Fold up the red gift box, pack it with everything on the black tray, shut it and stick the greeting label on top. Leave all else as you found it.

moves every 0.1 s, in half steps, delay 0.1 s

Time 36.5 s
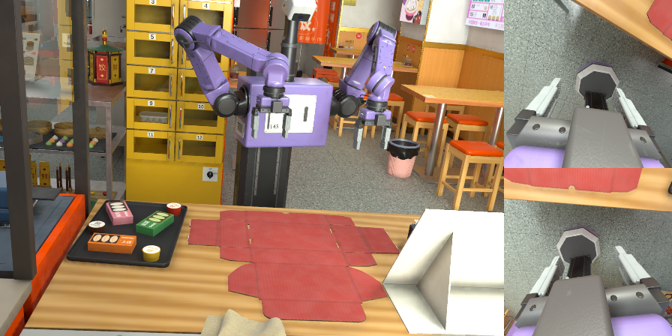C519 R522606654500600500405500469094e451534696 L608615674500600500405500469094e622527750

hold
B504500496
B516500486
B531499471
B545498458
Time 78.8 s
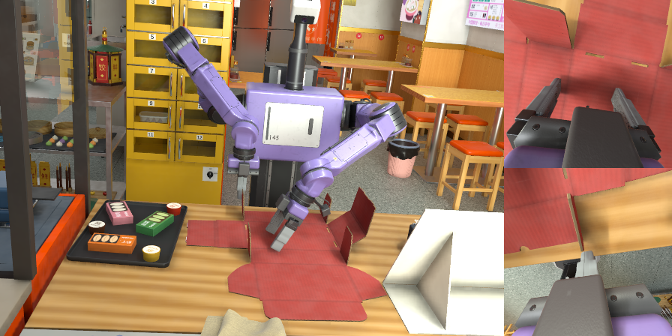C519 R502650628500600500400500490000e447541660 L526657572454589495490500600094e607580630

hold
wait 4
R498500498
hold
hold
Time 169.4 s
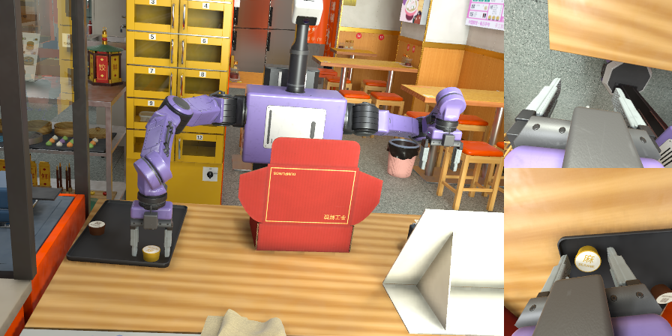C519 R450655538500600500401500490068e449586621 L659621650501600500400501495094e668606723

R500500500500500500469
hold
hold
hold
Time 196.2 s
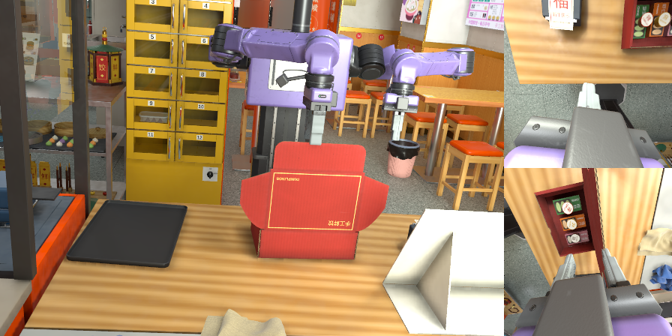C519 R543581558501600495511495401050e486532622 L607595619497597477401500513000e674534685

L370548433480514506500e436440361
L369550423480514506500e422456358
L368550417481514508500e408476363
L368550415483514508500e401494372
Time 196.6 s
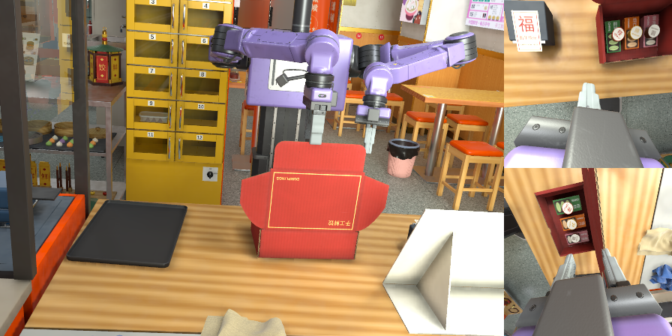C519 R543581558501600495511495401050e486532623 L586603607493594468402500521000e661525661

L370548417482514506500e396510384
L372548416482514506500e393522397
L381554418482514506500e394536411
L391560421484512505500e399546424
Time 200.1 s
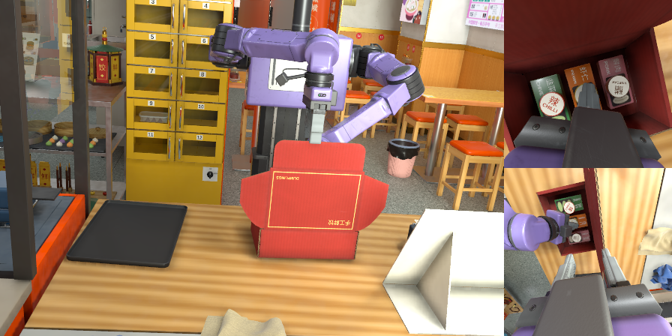C519 R543580559501600496511496401049e487531623 L545644569485588455405500532000e615552629

hold
hold
L502528500
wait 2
R501488494497500492500
R501486494497500484500
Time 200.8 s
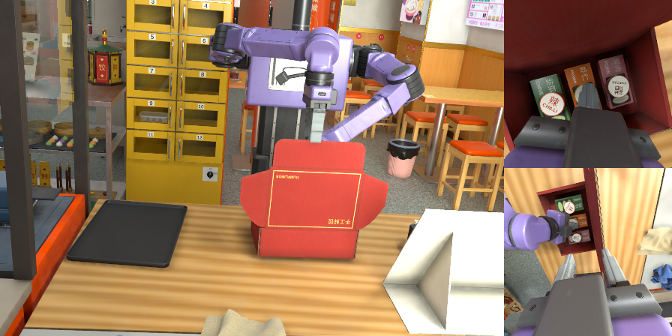C519 R543580559501600496511496401049e487531623 L545644569485588455405500532000e615552629

R502486496498500476500
R502486496498500474500
hold
R501486494497502486500
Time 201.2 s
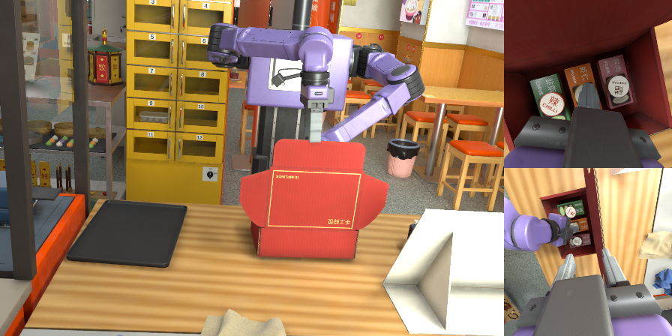C519 R543579559510599497510496401049e481532622 L545644569484588455405500533000e616552629

hold
R502488496497500492500
R502488496
hold
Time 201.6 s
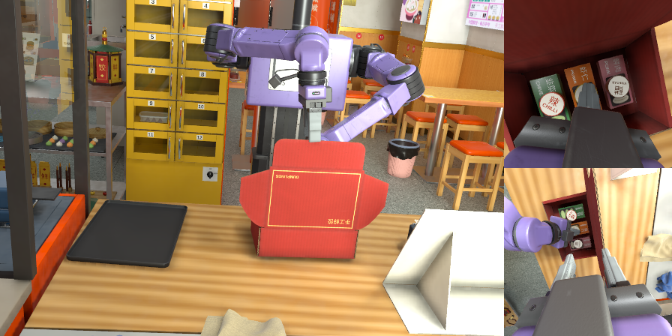C519 R543579559512599497510496401049e481532622 L545644569484588455405500533000e616552629

hold
R501488494494500504500
R501488494493500515500
R501488494492500525500
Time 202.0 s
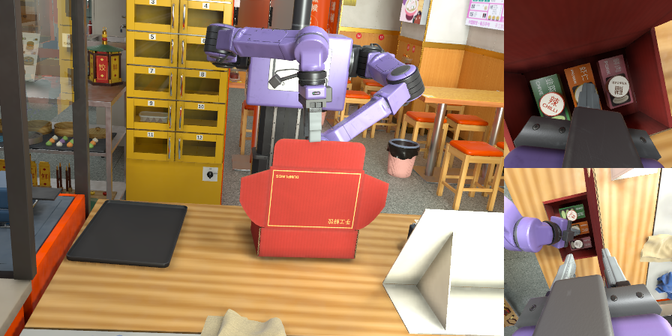C519 R543579559510599497510496401049e482531622 L545644569485588454405500532000e616552629

R500486496493500531500
R500486496493500535500
R500486496493500533500
R500500498494500525500
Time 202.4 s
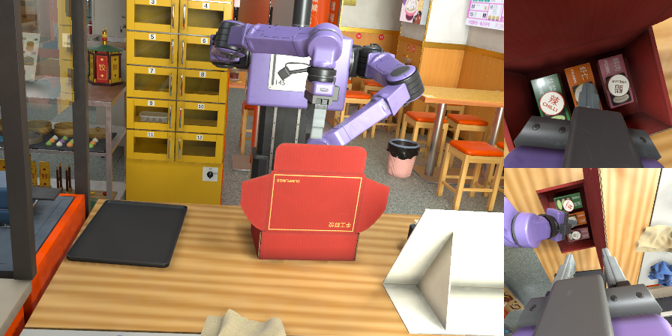C519 R544576559493600494511495401050e492529624 L545645569485588454405500532000e615552629

R498508496497500514500
hold
hold
R500504496
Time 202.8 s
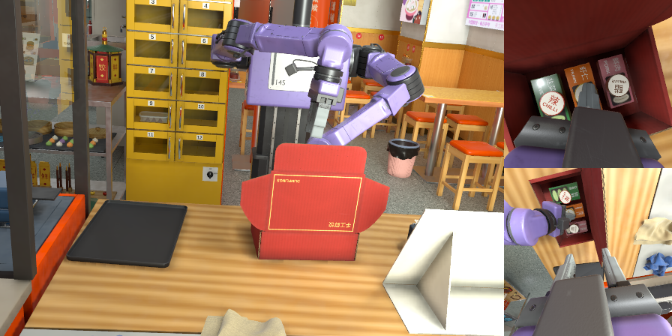C519 R543577559487599493511494401050e494529624 L545645569485588454405500532000e615552629

hold
R500500498502500498500e494506497 L500506500
R498496504505500492500 L500478500
R497490512507500487500 L509446511
R496486518507500485500 L527412532e553438510
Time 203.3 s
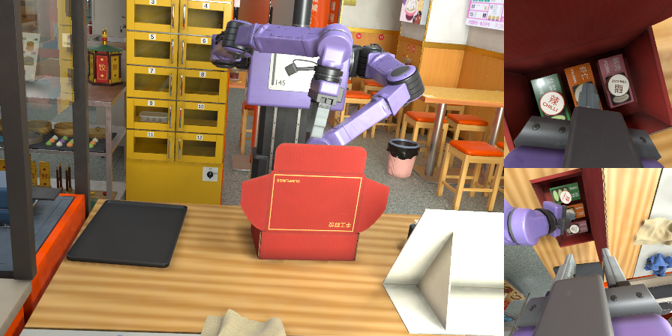C519 R543577559489599494511495401050e491529624 L545644569485588455405500532000e616550629

R498482524507498485500 L545398554e580430521
R498480526507498485500 L558396567
R500484520507498487500 L568406566500506500500
L578416564500512500500
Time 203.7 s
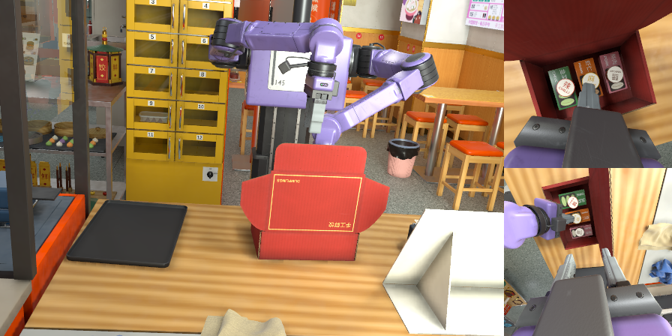C519 R543574563498600498512498401050e485528623 L553627578484588455405500533000e631537633

L588430563500518502540
L598440564500524502540e624472588
L606448565500526502540e623488602
L608452565500528502540e618500616
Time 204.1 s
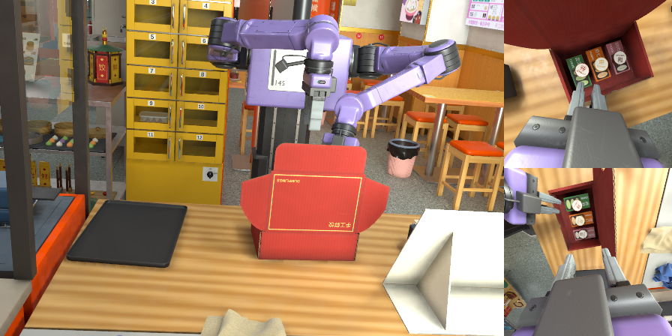C519 R542573563500600499512499401050e484527623 L568615588479588457410499543040e651531647

L606452565498530502540e609508631
L606454565498530502524e601526644
L604452565498530502500e590538657
L604452565498530502500e570556659
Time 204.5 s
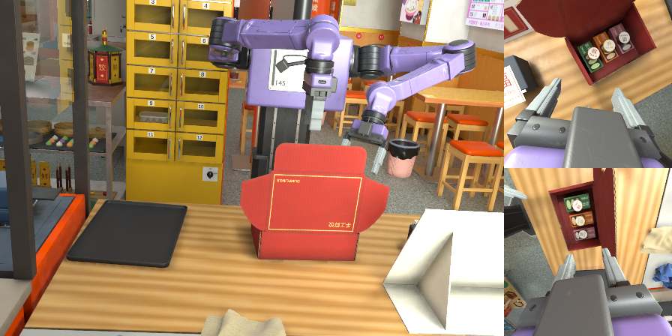C519 R543573564500600500512499401050e484527623 L586607599470587460418499557094e669534671

L604452565498530502500
L604452565500530502500
L585462553500524502500
L551476534500516502500
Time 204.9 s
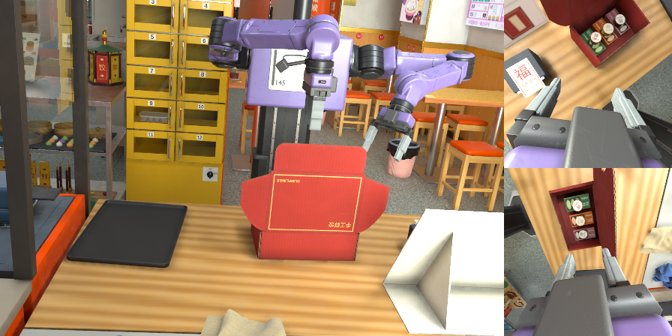C519 R543573564500600499512499401050e484527623 L604598610463586464429498570094e676547698

hold
hold
hold
hold
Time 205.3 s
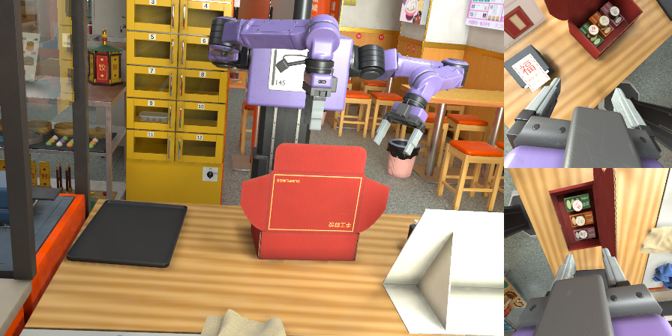C519 R543573564500600499512499401050e484527623 L608597613460585466433498574094e676550701

hold
hold
hold
R500500502 L500498500
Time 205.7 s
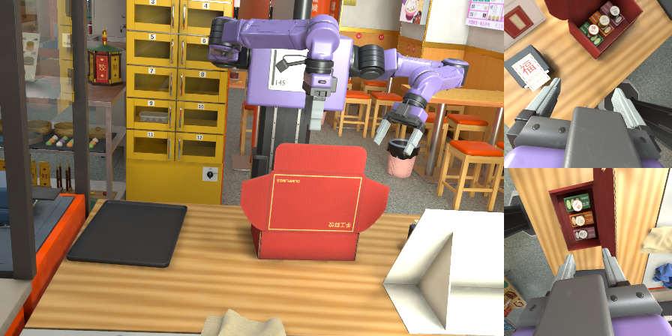C519 R543573564500600499512499401050e484527623 L608597613460585466433498574094e676549701

hold
hold
hold
hold
hold
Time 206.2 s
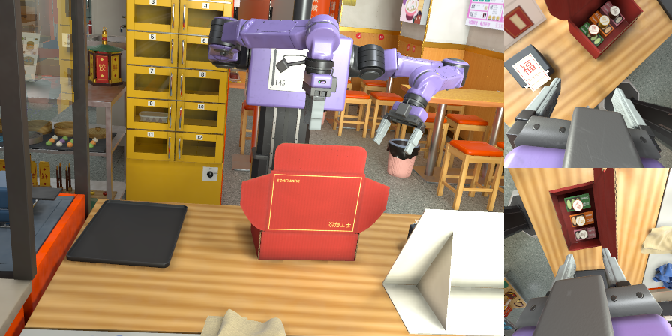C519 R543573564500600499512499401050e484527623 L608596613460585466433498574094e676550702

B505500502
B516500508
B529500515
B534501517
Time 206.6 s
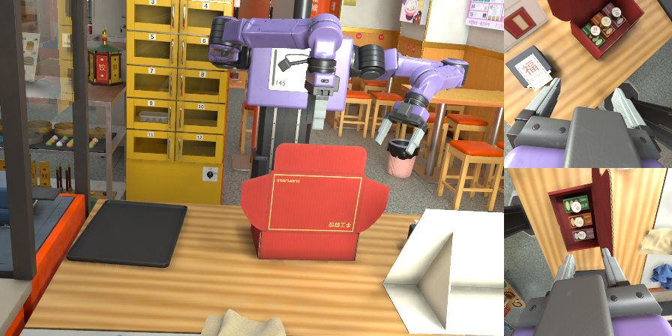C519 R546572559500600499514499401050e486527616 L611596610461585465431498572094e677550698

B528500514
hold
hold
L494492521498500498500
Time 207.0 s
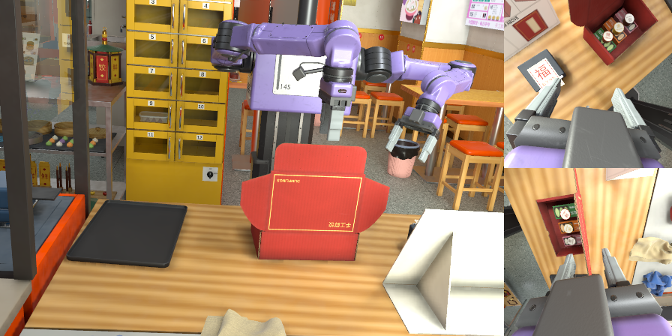C519 R551574549500600500516501401050e489527608 L615597601462586465429497571094e678550695

L495492516
R500500498
hold
hold
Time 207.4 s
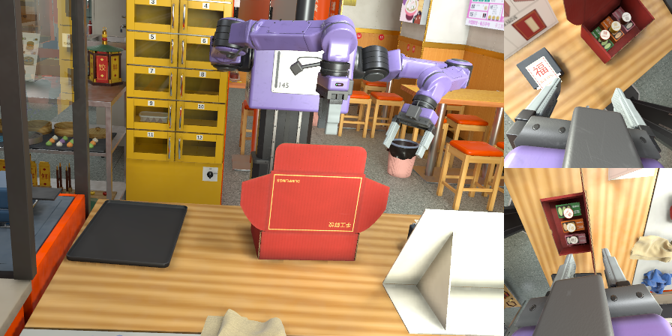C519 R551573551500600499516499401050e489527608 L614596603462586465429498571094e678549695

hold
hold
hold
hold
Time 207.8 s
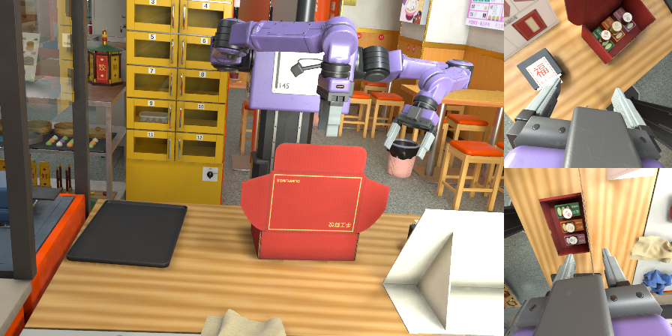C519 R550572552500600499516499401050e489527608 L614596604462586465429498571094e678549695

hold
R483508489510504501500
R467516485520508502500
R463534487522510502500
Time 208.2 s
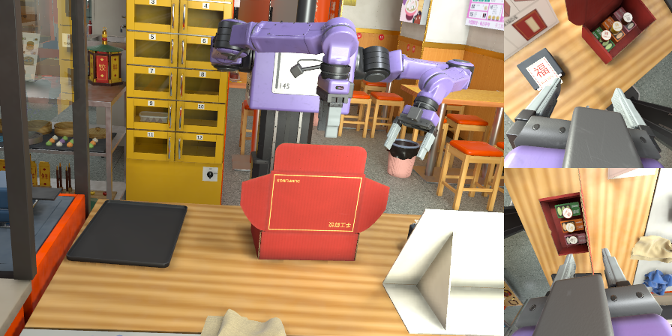C519 R548574550500600504514504401050e491528608 L614596603462586465429498571094e678549695

R471550490518508502500
R484562497
R492560503
R497542506
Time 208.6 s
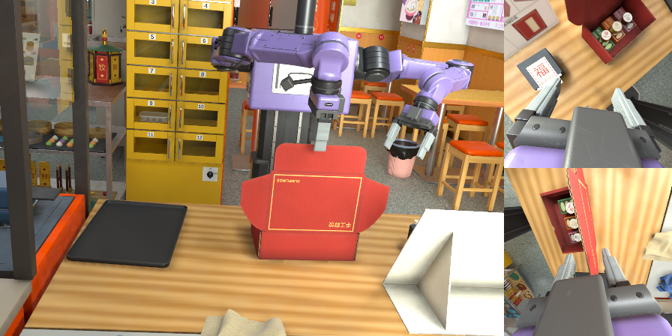C519 R545583549499599512511512401050e492533607 L614596603462586465429498571094e678549695

R498522504
hold
hold
hold
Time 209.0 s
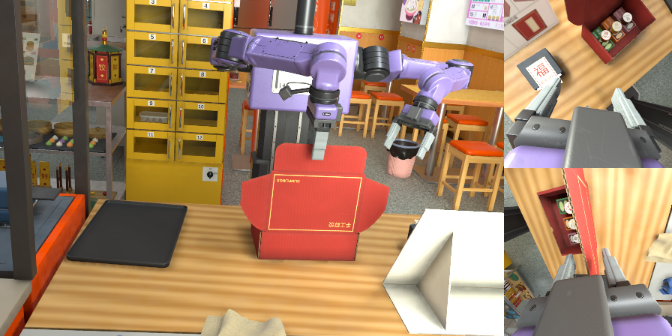C519 R544586549499599512511512401050e491534607 L614596603462586465429498571094e678549695

R500498500500500500460
R500498502500500500460
R500498502500500500465
hold
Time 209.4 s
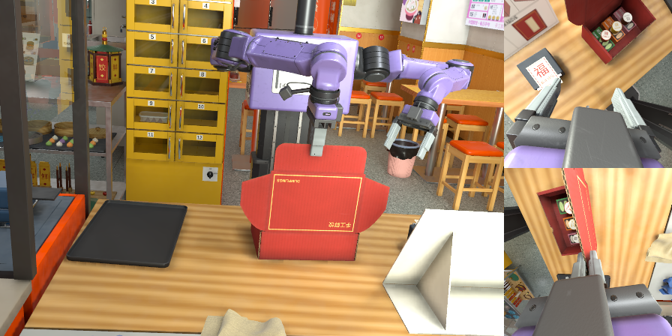C519 R545586549499599512511512401004e491534607 L614596603462586465429498571094e678549695

hold
hold
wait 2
R499500508482500500500e450494498
R497502514464500497500
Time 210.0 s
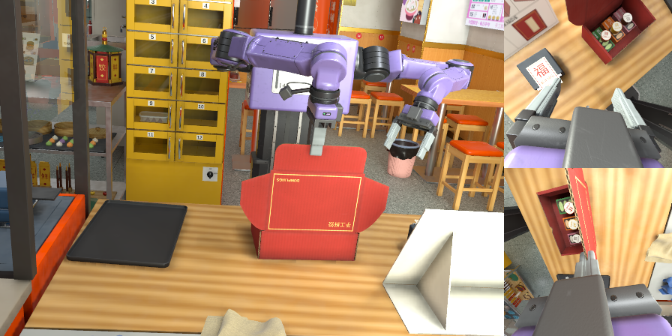C519 R545586549499599512511512401002e489534606 L614596603462586465429498571094e678549695

R496504522447500494500
R494506527441500495500
R496508526439500495500e405482518
R496510522439500495500
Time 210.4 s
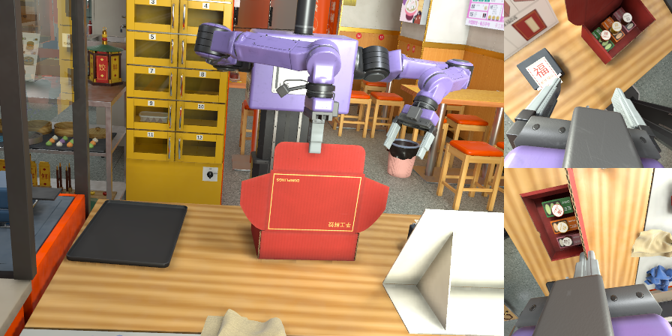C519 R544586553502598482510482402002e470529608 L614596603462586465429498571094e678549695

R496514520439498495500
R498516520439498495500e451498514
R498518520439498495500e461502511
R498520518439500493500e474508506
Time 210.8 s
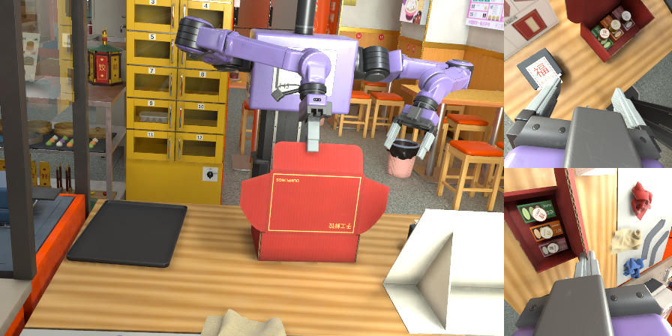C519 R544587557506585448509448415002e460529611 L614596603462586465429498571094e678550695

R497522514439500495500e488518499
R499524512439500495500
R499524512439500495500
R499526510439500495500
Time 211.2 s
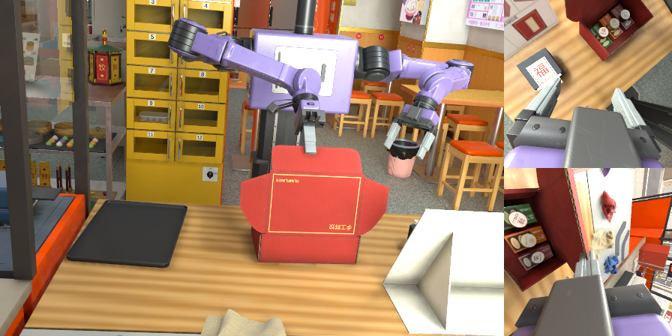C519 R543591560509560421506420440002e459532610 L614596603462586465429498571094e678549695

R499526508441500495500e523556484
R499526506441500495500
R500526504441500495500
R500528500439500495500e543570486 Le500502500
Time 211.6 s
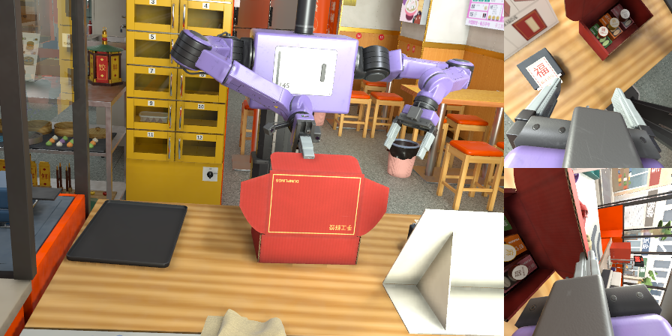C519 R543594562510528405503404472002e463542608 L614596603462586465429498571094e678549695

R500528500439500493500e553560487
R500528498439500493500e565558490
R500528496441500493500e568556494
R502524496445500495500e564554499
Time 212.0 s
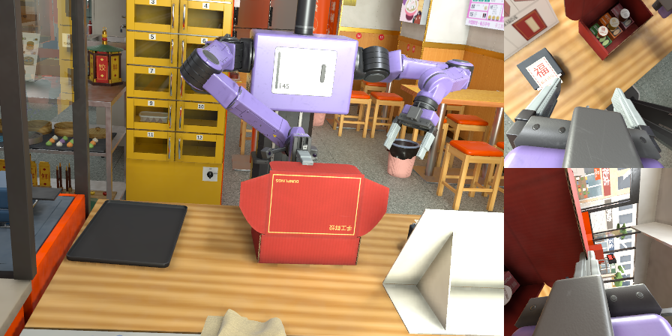C519 R543599562511492401499400508002e473553606 L614596603462586465429498571094e678549695

R502510498478498498500e550500496
R502494502516498503500e534432493 Le500502500
R500480504547498504500
R499476506557500505500
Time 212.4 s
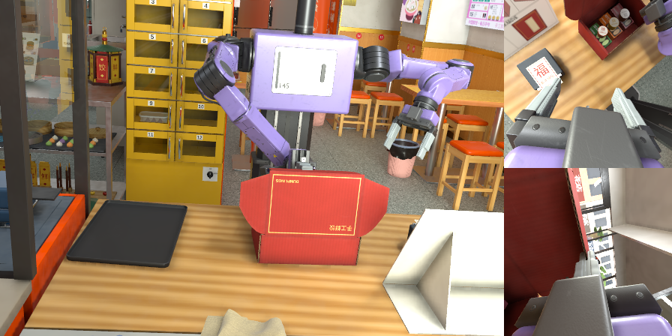C519 R543600562511483402498401517002e479547605 L614596603462586465429498571094e678549694

R498474504561502507500
R498474500561502507500
R498476498561502507500
R500476496557500507540
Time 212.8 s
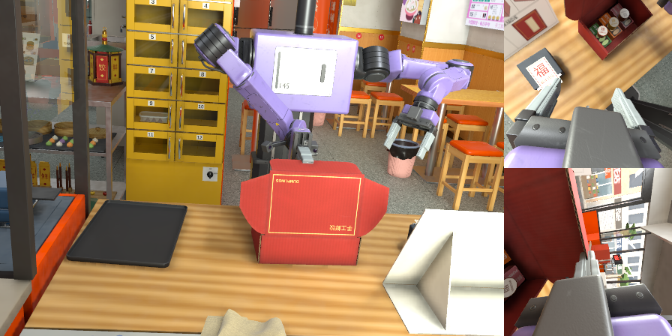C519 R543596563511519402502402481002e475526608 L614596603462586465429498571094e678549695

R500480496549500506540
R502484498536500503540
R500474520530500501525
R494462545532500501540 L500498498500502500500
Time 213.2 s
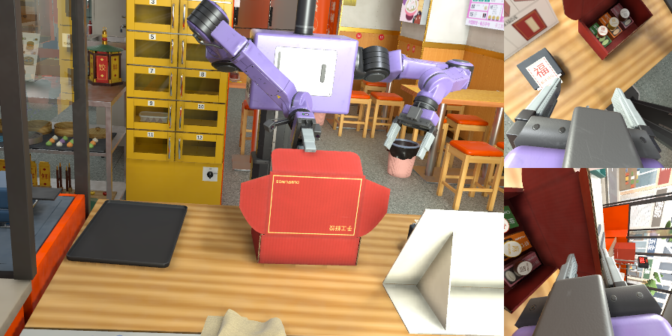C519 R543593562510546412505411454058e470516613 L614596603462586465429498571094e678550695

R478462546540496497534e427464538 L498490478500514500500
R464470527545490488500 L496480452498528502500
R450480502550486480500 L494472430496538502500
R445488487552484476500 L491470418496542504500
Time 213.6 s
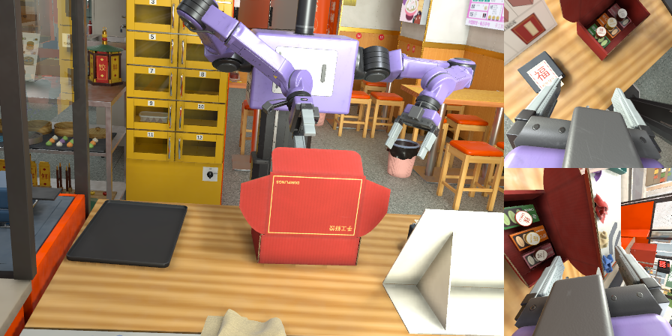C519 R539587569514565425505424435094e455512620 L614594599458585468437498577094e678544687

R442488481552484474500 L489472415496544504500
R444488481552484472500 L487478413496544504500
R440492477552484472500e419552537 L478488408496544504500
R435502469550484474500e436562524 L465502401496542504500e449472376
